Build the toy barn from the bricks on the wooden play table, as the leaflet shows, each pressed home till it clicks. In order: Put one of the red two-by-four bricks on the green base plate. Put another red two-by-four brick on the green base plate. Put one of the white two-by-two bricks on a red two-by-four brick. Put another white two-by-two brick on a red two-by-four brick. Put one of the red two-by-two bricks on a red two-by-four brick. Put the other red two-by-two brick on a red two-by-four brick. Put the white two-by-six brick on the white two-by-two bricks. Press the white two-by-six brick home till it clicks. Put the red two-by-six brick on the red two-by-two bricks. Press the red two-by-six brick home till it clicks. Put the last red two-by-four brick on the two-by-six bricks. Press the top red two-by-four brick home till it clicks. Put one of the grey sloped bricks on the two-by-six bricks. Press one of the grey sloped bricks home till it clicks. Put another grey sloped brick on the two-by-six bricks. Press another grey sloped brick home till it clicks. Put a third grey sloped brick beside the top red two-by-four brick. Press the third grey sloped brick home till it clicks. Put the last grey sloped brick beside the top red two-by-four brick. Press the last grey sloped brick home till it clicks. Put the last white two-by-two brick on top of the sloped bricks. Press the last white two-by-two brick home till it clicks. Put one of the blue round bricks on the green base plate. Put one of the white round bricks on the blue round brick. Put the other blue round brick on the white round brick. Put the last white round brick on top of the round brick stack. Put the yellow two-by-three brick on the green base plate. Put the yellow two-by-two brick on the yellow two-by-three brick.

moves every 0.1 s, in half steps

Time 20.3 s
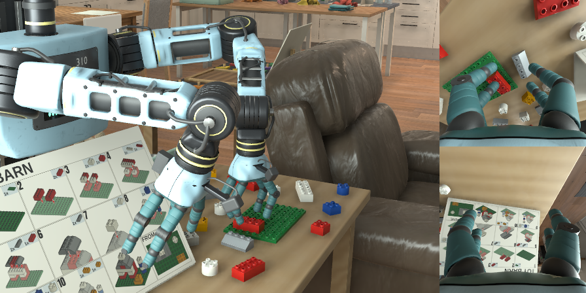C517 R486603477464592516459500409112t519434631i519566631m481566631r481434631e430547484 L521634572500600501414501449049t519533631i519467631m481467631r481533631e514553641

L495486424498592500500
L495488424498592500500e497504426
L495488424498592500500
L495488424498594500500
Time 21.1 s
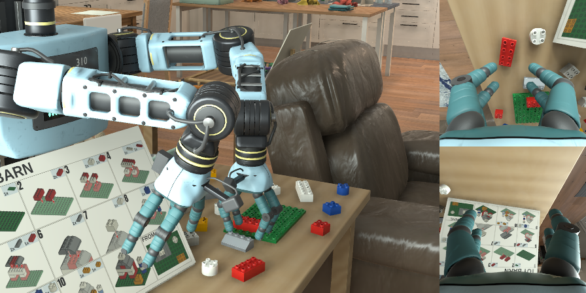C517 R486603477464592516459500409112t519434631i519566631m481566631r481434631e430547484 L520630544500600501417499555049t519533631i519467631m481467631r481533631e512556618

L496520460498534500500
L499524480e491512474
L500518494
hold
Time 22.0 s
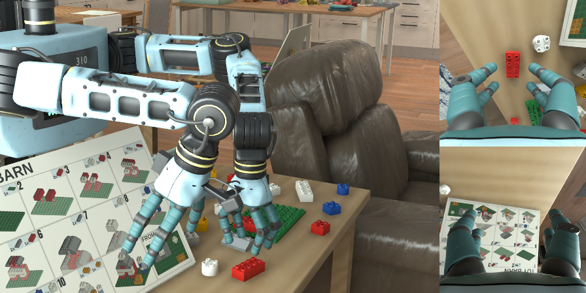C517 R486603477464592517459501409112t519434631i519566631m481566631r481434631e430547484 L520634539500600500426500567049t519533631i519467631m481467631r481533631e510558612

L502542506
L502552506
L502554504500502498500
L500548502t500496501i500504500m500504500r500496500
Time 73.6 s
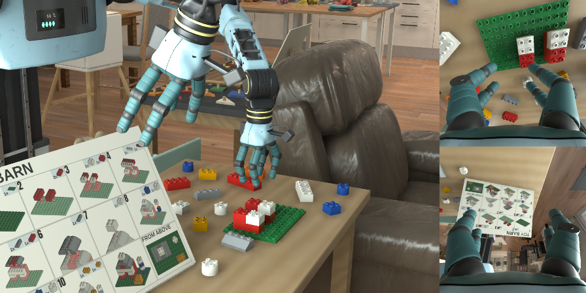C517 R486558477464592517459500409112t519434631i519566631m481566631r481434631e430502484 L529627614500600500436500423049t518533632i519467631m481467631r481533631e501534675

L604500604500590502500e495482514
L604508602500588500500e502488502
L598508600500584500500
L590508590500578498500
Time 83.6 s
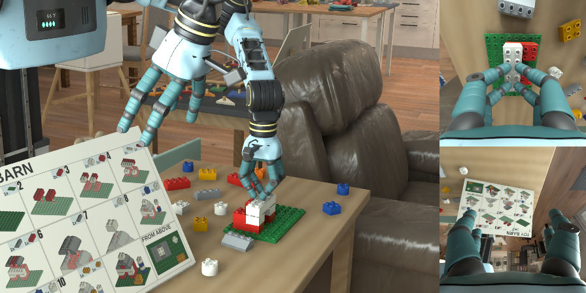C517 R486558477464592516459500409112t519434631i519566631m481566631r481434631e430502484 L528630593500600500410500543004t519511631i519490630m481491630r481509630e508538658

L498504500t500492497i500511495m500512495r500488495
L498510500t500503502i500495503m500496502r500504502
L498516502t500502502i500496503r500503502
L498520502t500502501i500496502
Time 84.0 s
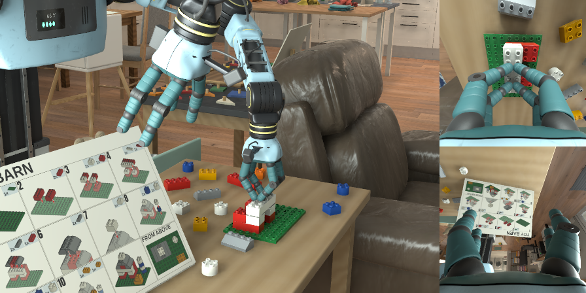C517 R486558477464592516459500409112t519434631i519566631m481566631r481434631e430502484 L528631593500600500410500543000t518508630i519492630m481492630r481508630e508539657

L498524502t500502501m500498501r500502501
L498530502i500498501m500498501r500503501
L500530502
Lt500503502m500497502r500504502
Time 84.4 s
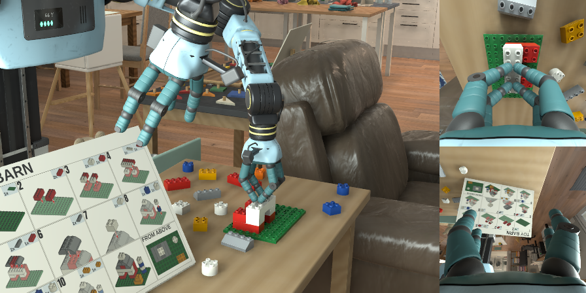C517 R485557477465592516459501409112t519434631i519566631m481566631r481434631e430503484 L528632593501600500410501543000t518508630i519492630m481492630r481507630e508539657

Li500497502r500504502
Lt500504502m500496502
Li500496502r500505502
Lm500495502
L498524504t500504503r500505503
L498510502i500495503m500494503r500506503
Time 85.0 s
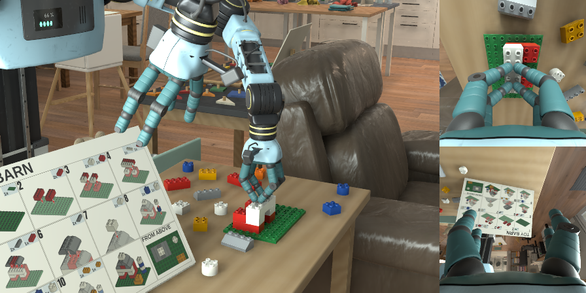C517 R485558477465592516459501409112t519434631i519566631m481566631r481434631e431503484 L528632593500600499410501543000t518508630i519492630m481492630r481508630e508540657

L498494502t500505503e504490500
L498480502i500495503r500507503
L496466506502504500500t501511502i500490502m500490502r500511502
L493450530500518500500t500519499i500481499m500483499r500518499
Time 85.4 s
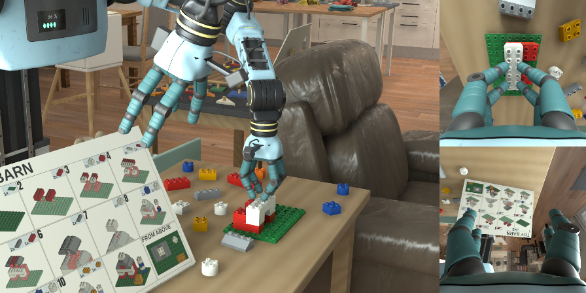C517 R486558477464592516459500409112t519434631i519566631m481566631r481434631e430503484 L529629594500600500410500544015t519516633i519485633m481484633r481516633e508538658

L486446551500536500500t500526498i500474498m500474498r500525498
L485464565500560500500t500531498i500468498m500468498r500531498
L487484566500580500500t500534499i500464499m500464499r500536499
L489500562502592502500t500525499i500471499m500471499r500529499
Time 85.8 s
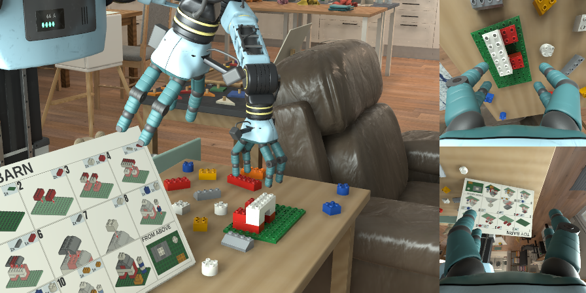C517 R486557477465592516459500409112t519434631i519566631m481566631r481434631e430502484 L526623604500600499431501572091t519555632i519448632m481448632r481552632e505533668

L490506558502596502500t500515499
L488506556502598502500
L488506556500598500500
L488506558500598500500e483482531
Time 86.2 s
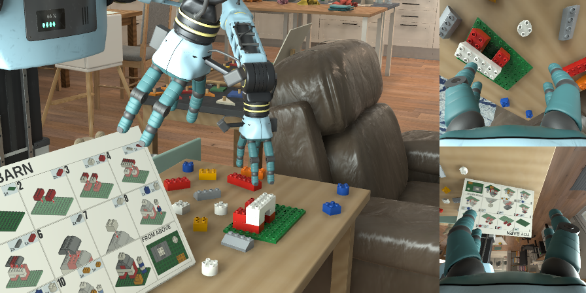C517 R486558477464592516459500409112t519434631i519566631m481566631r481434631e430503484 L525624613500600500480500598112t519565631i519436631m481436631r481564631e502531674

L488506558500598500500i500499500m500499500
L488506556502598500500
L488506556502598500500
L488506556502598500500
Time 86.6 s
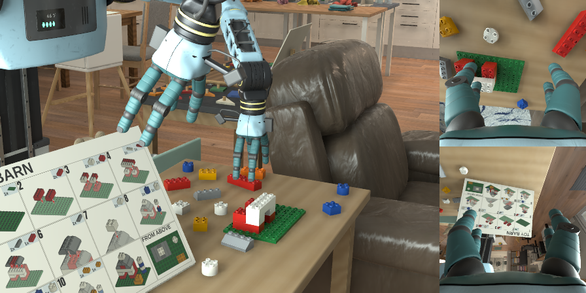C517 R486558477464592516459500409112t519434631i519566631m481566631r481434631e430503484 L523626622500600500536500593112t519565631i519435631m481435631r481565631e498528680

R496500500 L488506556500598500500
L488506556500598500500
L488504558500598500500
L488504558500598500500
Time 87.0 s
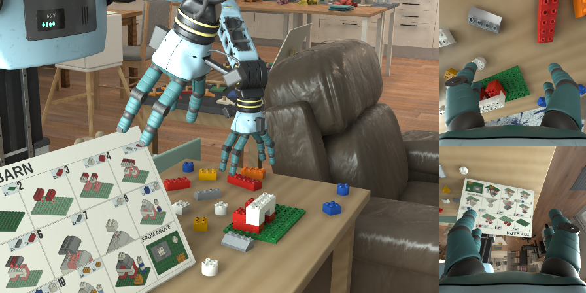C517 R486558477464592516459500409112t519434631i519566631m481566631r481434631e430503484 L521627632500600500581500559112t519565631i519435631m481435631r481565631e493526686

L488504558502598500500
L488506556502598500500
L488506556502598500500
L488506556500598500500
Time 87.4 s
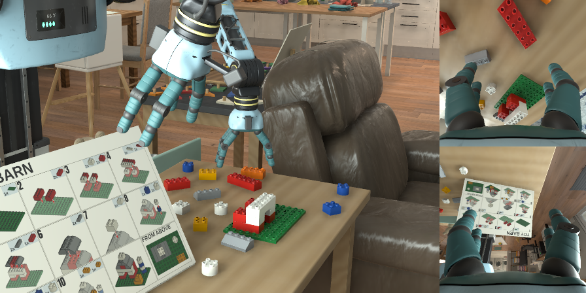C517 R486558477464592516459500409112t519434631i519566631m481566631r481434631e430503484 L520628641500600500600500506112t519565631i519435631m481435631r481565631e488524690

L488506556500598500500
L488506558500600500500
L488506558500596500500
L488514558500584500500
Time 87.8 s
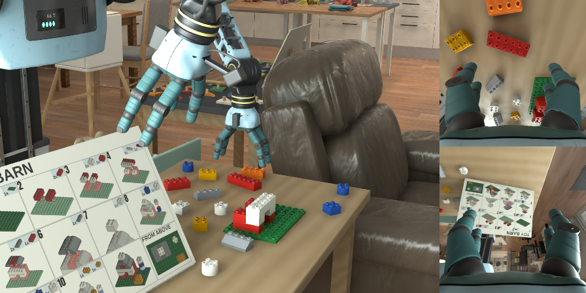C517 R486558477464592516459500409112t519434631i519566631m481566631r481434631e430503484 L518629651500600500587500452112t519565631i519435631m481435631r481565631e483522694

L488522556502566500500
L490528540502542500500
L493528522
L498520506
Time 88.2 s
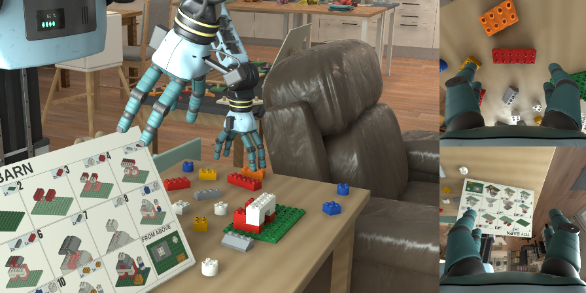C517 R486558477464592516459500409112t519434631i519566631m481566631r481434631e430503484 L517634657499600500573500432112t519565631i519435631m481435631r481565631e482521695

L498510502
hold
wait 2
L498498498
L500498494
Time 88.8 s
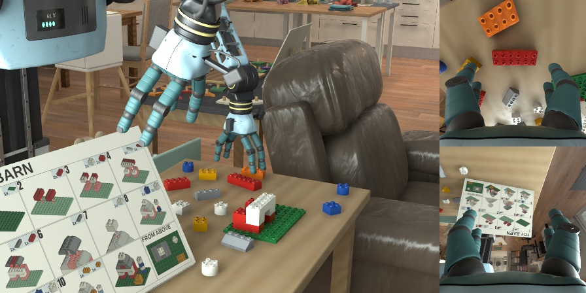C517 R486558477464592516459500409112t519434631i519566631m481566631r481434631e430503484 L517635657500600500573501432112t519565631i519435631m481435631r481565631e483522694

hold
L500498494
L500498498500498498500
hold
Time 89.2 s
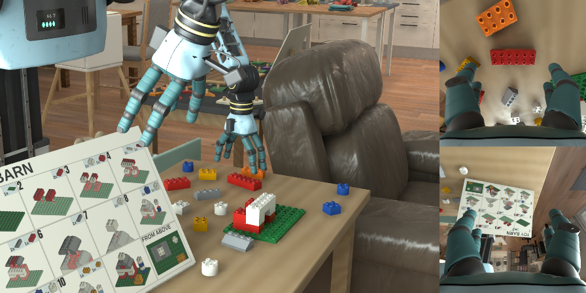C517 R486558477464592516459500409112t519434631i519566631m481566631r481434631e430503484 L517635656500600500574500432112t519565631i519435631m481435631r481565631e483522694

hold
L498500500500500500500
hold
hold
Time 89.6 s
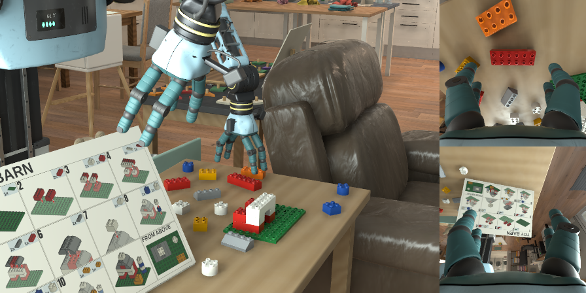C517 R486558477464592516459500409112t519434631i519566631m481566631r481434631e430503484 L517635656500600500574500433112t519565631i519435631m481435631r481565631e483522694

L498498498
L498498498500498500500
hold
hold
L498498500
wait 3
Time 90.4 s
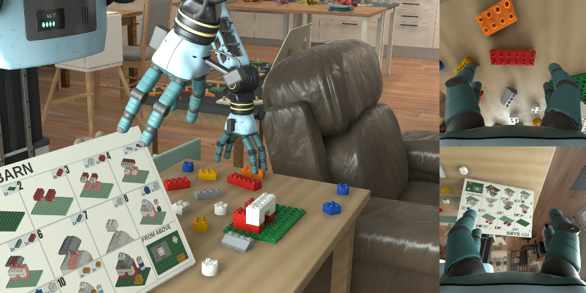C517 R486558477464592516459500409112t519434631i519566631m481566631r481434631e430503484 L517635656500600500574500433112t519565631i519435631m481435631r481565631e483522694

L496498500
L496498500500502500500
hold
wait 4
L496498500500502500500
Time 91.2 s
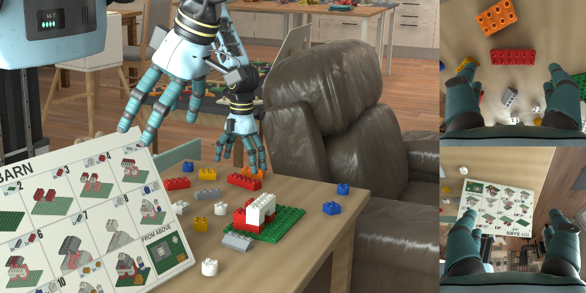C517 R486558477464592516459500409112t519434631i519566631m481566631r481434631e430503484 L517635656500600500574500433112t519565631i519435631m481435631r481565631e483522694

hold
hold
hold
L496510498
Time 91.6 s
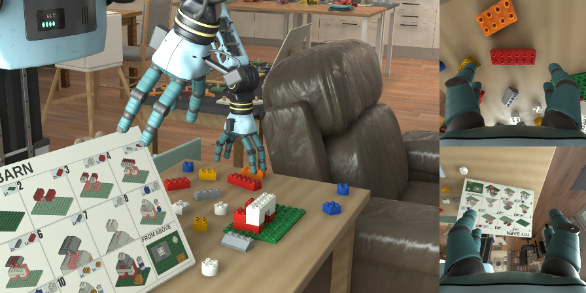C517 R486558477464592516459500409112t519434631i519566631m481566631r481434631e430503484 L517635656500600500573500432112t519565631i519435631m481435631r481565631e483522694

L496524498
L496542498500500498500
L498552500
L498554500
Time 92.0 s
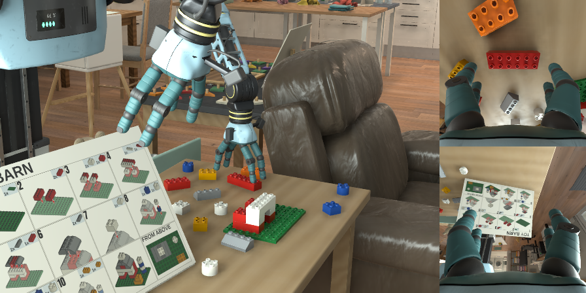C517 R486558477464592516459500409112t519434631i519566631m481566631r481434631e430503484 L517642656500600500573500432112t519565631i519435631m481435631r481565631e486525692

L498546500t500496500i500504500m500504500r500496500e529522473
L496536500t500493502i500510503m500511503r500489503
L498524500t500496500i500504500m500504500r500496500
L498514500t500489499i500510499m500510499r500490499
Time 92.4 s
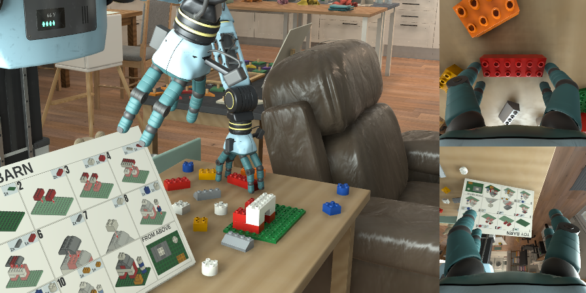C517 R486558477464592516459500409112t519434631i519566631m481566631r481434631e430502484 L517648656500600500573500432101t519559632i519441632m481442632r481558632e490528688

Lt500490499m500508498r500492498
Lt500496500m500506500r500494500
Lt500490502i500518503m500516502r500484502
Lt500476501i500539500m500535499r500465499
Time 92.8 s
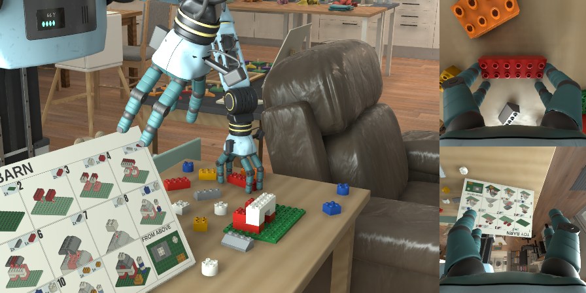C517 R486558477464592516459500409112t519434631i519566631m481566631r481434631e430502484 L517649656500600500573500432091t519553631i519446631m481455633r481545633e490529688

L496496500t500467499i500550495m500545494r500455493
L496480500t500469499i500547495m500533494r500467493
L498462496500496500500t500467496i500545493m500515494r500485494
L499444484500478500500t500475498i500534497m500492501r500509501
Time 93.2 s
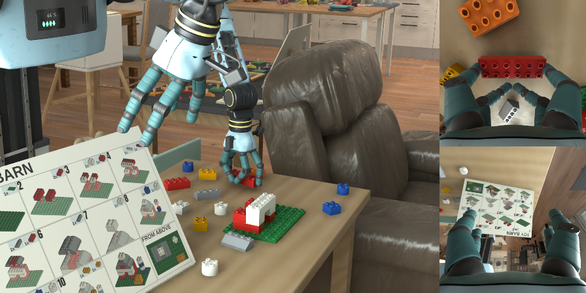C517 R486558477464592516459500409112t519434631i519566631m481566631r481434631e430502484 L517645656500600500574500433089t519551631i519446631m481491627r481508626e489527689

L497438472500454500500t500481499i500526498m500480503r500520504
L496448464500430500500t500487500i500523500m500477504r500523504
L498466462500414500500t500489501i500519501m500480503r500519503
L498480462498406500500t500491501i500517501m500485501r500514501
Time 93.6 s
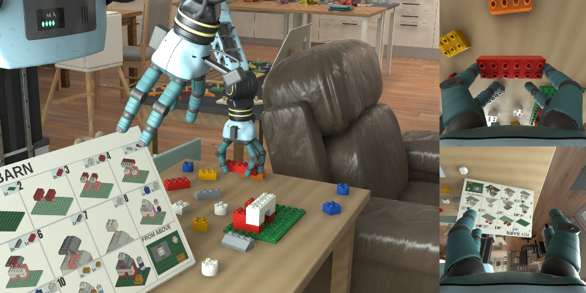C517 R486558477464592516459500409112t519434631i519566631m481566631r481434631e430502484 L517637650500600500594500467090t519551630i519445630m481467632r481532631e486524691

L498486464498402500500t500492501i500515502m500489501r500510501
L498488464498402500500i500513502m500492500r500508500
L498490464500402500500t500492501i500512502r500506500
L498490464500402500500t500493501m500496500r500505500
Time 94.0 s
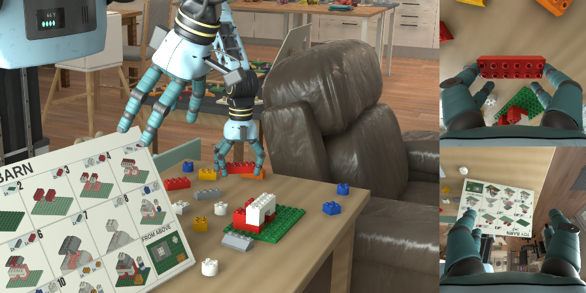C517 R486558477464592516459500409112t519434631i519566631m481566631r481434631e430502484 L517635644500600500597500523091t519551630i519444630m481458632r481541632e488525690

L496490464500402500500i500511502
L496488464500402500500i500511501m500497499
L496490464500402500500i500510501
L498490464500402500500r500502499
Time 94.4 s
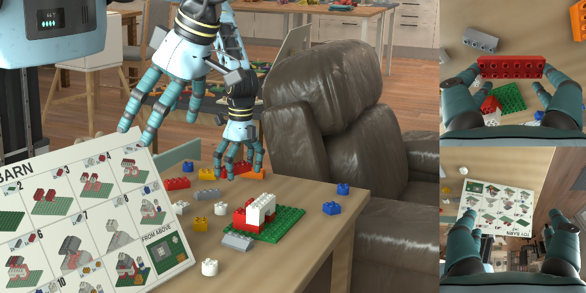C517 R486558477464592516459500409112t519434631i519566631m481566631r481434631e430502484 L517634639500600500570500572091t519551631i519444630m481455631r481543632e490526689

L498490464498402500500e519504483
L498488464498402500500m500499500
L500488464500402500500r500501500
L498490464500402500500
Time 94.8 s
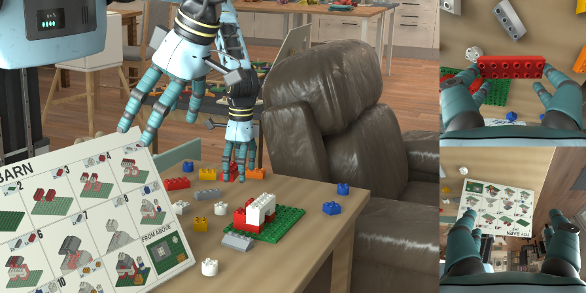C517 R486558477464592516459500409112t519434631i519566631m481566631r481434631e430502484 L517632632500600500520500598091t519551631i519444630m481455631r481545631e492527686

L498490464500402500500
L498490464500400498500t500494500
L496490464500400500500
L497488466498400500500
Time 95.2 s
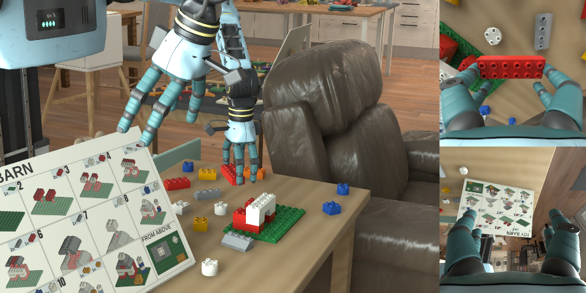C517 R486558477464592516459500409112t519434631i519566631m481566631r481434631e430502484 L516631627500600500463500593091t519551630i519444630m481455631r481545631e495529684

L498488464498402500500
L497488466500402498500
L496490464500402500500
L496490464500402500500e517506479
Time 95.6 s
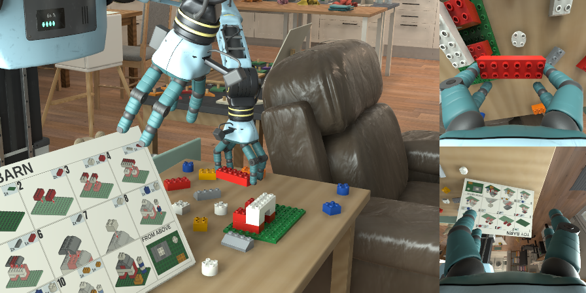C517 R486558477464592516459500409112t519434631i519566631m481566631r481434631e430502484 L516629621500600500419500559091t519551630i519444630m481455631r481545631e496530681

L498490464498402500500
L497490466498402498500
L497490466500402498500
L497488466500402500500
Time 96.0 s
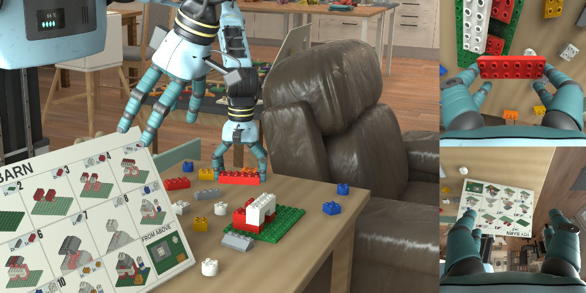C517 R486558477464592516459500409112t519434631i519566631m481566631r481434631e430502484 L516628615500600500400500506091t519551630i519444630m481455631r481545631e499532678

L498488464500402500500
L498488464498402500500
L498490464498400500500
L495490466500400500500e513510477
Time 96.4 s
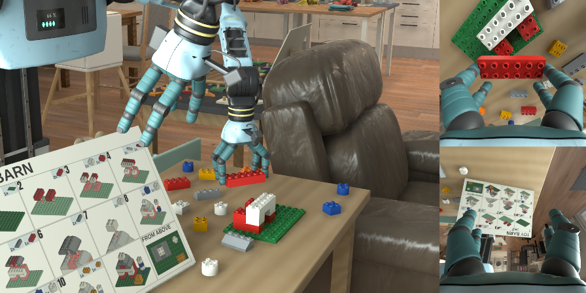C517 R486558477464592516459500409112t519434631i519566631m481566631r481434631e430502484 L516626609500600499413500450091t519551630i519444630m481455631r481545631e500534675

L498490462500402500500e515510473
L496492454500408498500
L496498448500418498500
L496512458500442498500
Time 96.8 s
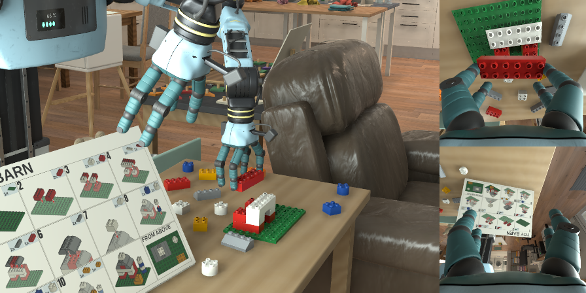C517 R486558477464592516459500409112t519434631i519566631m481566631r481434631e430502484 L516625601500600500449500414091t519551630i519444630m481455631r481545631e503536670

L497526474
L498528490
L498522498
hold
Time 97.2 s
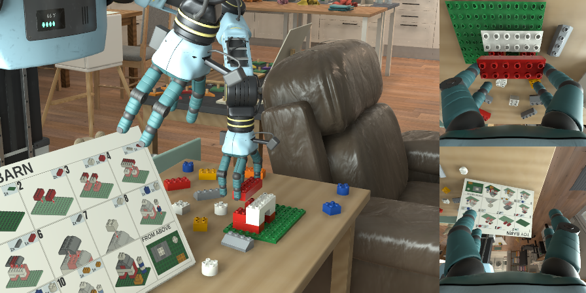C517 R486558477464592516459500409112t519434631i519566631m481566631r481434631e430502484 L516630599500600500457500410091t519551630i519444630m481455631r481545631e504539666

hold
L498500500
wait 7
L498508502
L498518502498500500500
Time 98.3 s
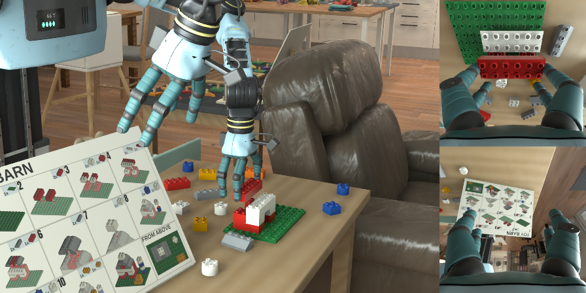C517 R486558477464592516459500409112t519434631i519566631m481566631r481434631e430502484 L516630599501600500457500410091t519551630i519444630m481455631r481545631e504540666

L496524500
L498524500
L500518500
L502514498
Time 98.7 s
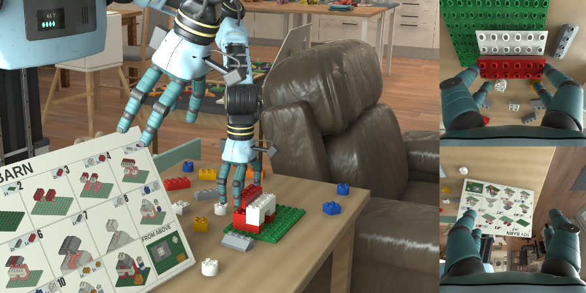C517 R486558477464592516459500409112t519434631i519566631m481566631r481434631e430502484 L516634599500600499457500410091t519551630i519444630m481455631r481545631e503542665

L500512498
L500510500
L498508500
L498506500
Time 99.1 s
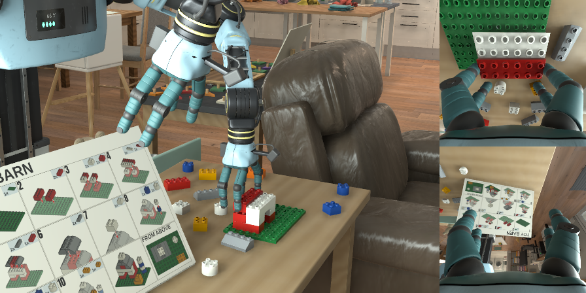C517 R486558477464592516459500409112t519434631i519566631m481566631r481434631e430502484 L517636599500600499457499410091t519551630i519444630m481455631r481545631e503543664

L498506500
L498506500
L498508500
L498510502
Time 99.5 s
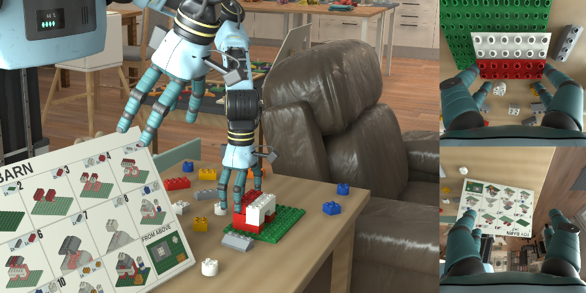C517 R486558477464592516459500409112t519434631i519566631m481566631r481434631e430502484 L517637599501600499457499410091t519551630i519444630m481455631r481545631e503543664

hold
hold
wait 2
Lt500497501i500505501
Lt500499500i500499500
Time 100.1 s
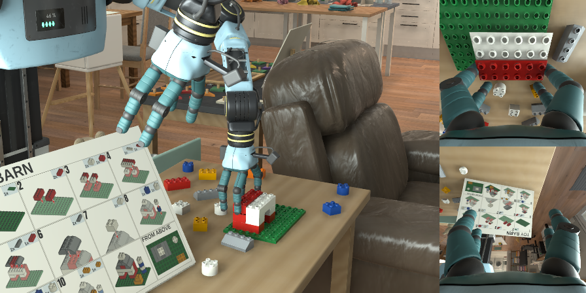C517 R486558477464592516459500409112t519434631i519566631m481566631r481434631e430503484 L517638599501600499457499410092t519552630i519444630m481455631r481545631e503543664

Lt500502500i500498500m500498500r500502500
Lt500504500i500496500m500495500r500505500
L498500500t500509500i500491500m500487500r500513500
Li500494501m500487500r500513500
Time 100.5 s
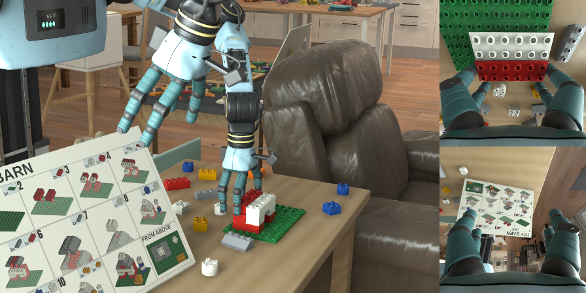C517 R486558477464592516459500409112t519434631i519566631m481566631r481434631e430503484 L517638599500600499457499410102t519557630i519439630m481449631r481550631e503544664

Lt500504501i500500501
Lt500500501
Li500504501
hold
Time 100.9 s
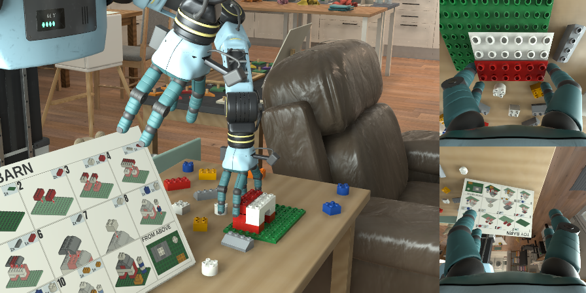C517 R486558477464592516459500409112t519434631i519566631m481566631r481434631e430502484 L517638599500600499457499410106t519561631i519439631m481440631r481560631e503544664

L498482500
L498452500e506476510
L498442500
L500456502
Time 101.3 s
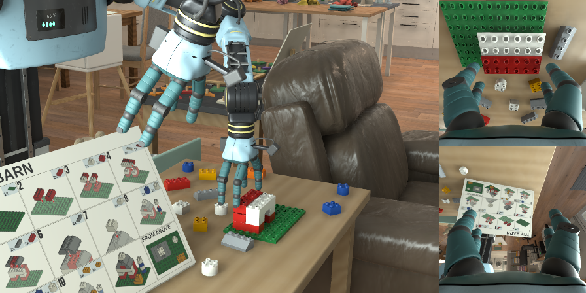C517 R486558477464592516459500409112t519434631i519566631m481566631r481434631e430502484 L517632599501600499457499410105t519561631i519440631m481440631r481560631e504541665

L500480502502500502500t500496501i500505501m500504501r500496501
L502496502502498502500t500489502i500516503m500515503r500484503
Lt500496501i500506501m500506501r500494501
Lt500489501i500516501m500517501r500483501
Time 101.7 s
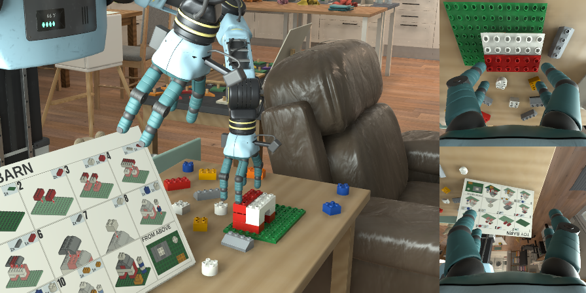C517 R486558477464592516459500409112t519434631i519566631m481566631r481434631e430503484 L517631599500600500457500410088t519553632i519449633m481449633r481551633e504540666

Lt500504499i500494498m500494498r500507498
Lt500499499i500499498m500498498r500502498
Lt500494499i500499498m500498498r500502498
Lt500491499i500502499m500507499r500494499
